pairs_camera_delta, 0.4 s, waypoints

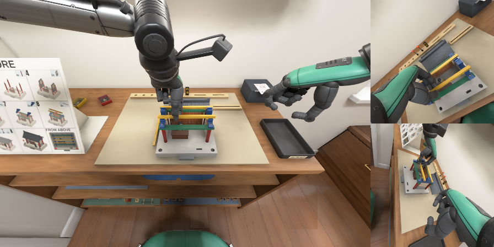R 236 -23 300, -1 68 73, -77 -47 43, 17, tips 17 25 107, 17 70 108, 6 44 74, -10 40 66, -21 39 59. L -27 -26 362, 0 83 55, -1 55 -83, 4, tips 15 -36 124, 24 -55 125, 7 -55 125, -10 -43 56, -22 -42 51. Base. Head 0 33. Camera 391, 0 -68 -73

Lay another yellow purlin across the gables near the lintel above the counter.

R: position x=+0 y=+0 z=+0 grip=+1 thumb thumb_x=+0 thumb_y=+0 thumb_z=+0 index index_x=+0 index_y=+0 index_z=+0 middle middle_x=+0 middle_y=+0 middle_z=+0 ring ring_x=+0 ring_y=+0 ring_z=+0 little little_x=+0 little_y=+0 little_z=+0 | L: position x=+0 y=-1 z=+3 rotation rx=+0.2 ry=-0.2 rz=+0.2 grip=-4 thumb thumb_x=+2 thumb_y=-10 thumb_z=-3 index index_x=-1 index_y=+4 index_z=-1 middle middle_x=+0 middle_y=+4 middle_z=-2 ring ring_x=+0 ring_y=+0 ring_z=+0 little little_x=+0 little_y=+0 little_z=+0 | base forward=+0 left=+0 turn_left=+0.0 | head pan=-0.1 tilt=-0.1
